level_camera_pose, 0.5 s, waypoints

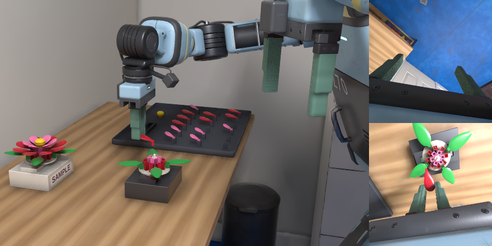R -100 344 990, -1 100 0, -25 0 -97, 20. L 139 139 561, -1 100 0, 27 0 -96, 110. Base. Camera 470, 1 31 95, 100 -2 0
R475586498499600500475500403020 L535535390499600500527500404110 B500500500

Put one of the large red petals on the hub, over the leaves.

R471587492498600499475499403017
